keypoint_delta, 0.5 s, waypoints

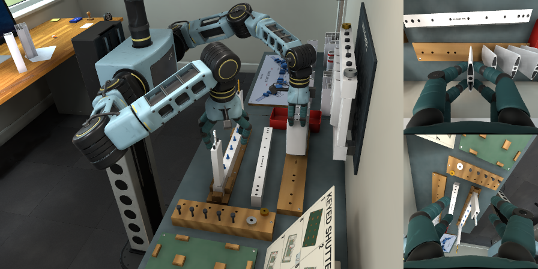R 6 516 748, -1 99 17, -100 0 -7, 69, tips 19 -43 131, 19 43 131, -19 43 131, -19 -43 131. L 245 647 995, 0 100 0, 29 0 96, 3, tips 19 9 130, 19 -10 131, -19 -10 130, -19 9 130. Base. Camera 834, -6 56 83, 99 10 0

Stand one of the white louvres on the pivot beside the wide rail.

R500500500504500500495500500t500499499i500500500m500500500r500500500 L322450461499500496502500505t500485492i500524486m500523487r500477487 B500500500
